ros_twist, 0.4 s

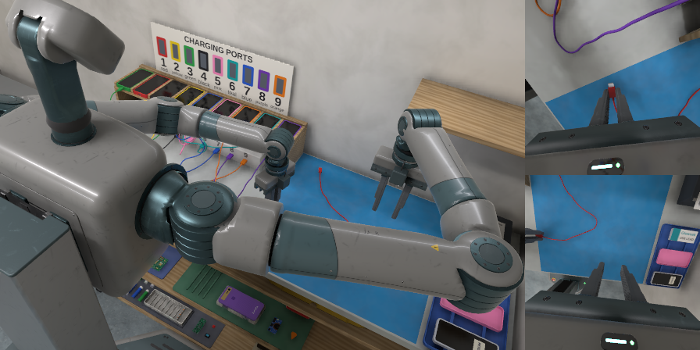R 500 -492 1097, 0 0 -100, -1 -100 0, 39. L 528 -171 889, 0 0 -100, 97 -26 0, 15. Base. Camera -280 -501 1839, 66 31 -68, 47 -88 6

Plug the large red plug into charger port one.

right_twist: {linear: {x: 0.000, y: 0.000, z: 0.000}, angular: {x: 0.00, y: 0.00, z: 0.00}}
right_gripper: {position: 0.039}
left_twist: {linear: {x: -0.110, y: -0.011, z: 0.207}, angular: {x: -0.02, y: 0.00, z: -0.55}}
left_gripper: {position: 0.008}
cmd_vel: {linear: {x: 0.000, y: 0.000}, angular: {z: 0.000}}
